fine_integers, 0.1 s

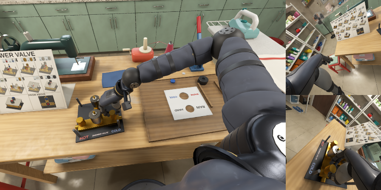R 466 -79 82, 0 0 -100, 47 89 0, 22, tips 14 27 124, 24 62 125, 6 65 125, -10 43 56, -22 42 51. L 291 466 314, 0 0 -100, -98 -18 0, 96, tips 15 12 123, 21 -106 124, 4 -106 125, -13 -107 122, -28 -104 102. Base. Head -30 50. Camera 116 -38 593, 56 -32 -77, -50 -87 0
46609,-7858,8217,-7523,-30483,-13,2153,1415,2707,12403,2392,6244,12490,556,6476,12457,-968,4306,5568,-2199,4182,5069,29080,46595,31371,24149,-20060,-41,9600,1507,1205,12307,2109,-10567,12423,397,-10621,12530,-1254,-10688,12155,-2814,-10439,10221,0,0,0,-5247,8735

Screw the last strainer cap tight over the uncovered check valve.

46697,-7901,8113,-10280,-29667,-14,596,1715,6007,11103,2192,4844,11990,556,4776,11656,-977,4326,5560,-2170,4182,5061,29120,46579,31367,24147,-20058,-47,9600,1504,1198,12309,2112,-10566,12424,395,-10619,12530,-1257,-10691,12154,-2816,-10437,10222,11,-1,5,-5242,8735
